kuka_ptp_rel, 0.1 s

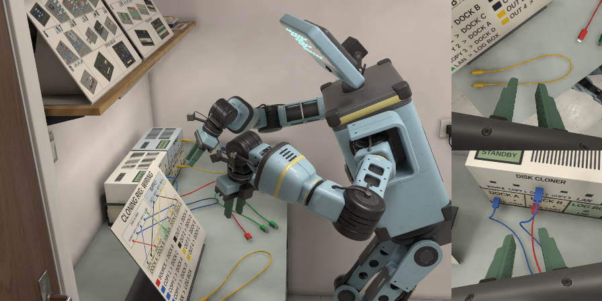R joints 96 12 -61 88 40 -91 39, 634 -18 189, 59 12 -80, 33 -94 11, 33. L joints 93 80 -50 111 100 -94 -17, 437 408 223, 19 -22 -96, -75 -66 1, 26. Torso joints 439. Base. Camera 277 1650 900, 13 -92 -37, -99 -12 -5

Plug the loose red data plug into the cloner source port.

R: PTP_REL {A1 -0.40, A2 1.33, A3 0.58, A4 2.11, A5 4.24, A6 -0.55, A7 -5.31}
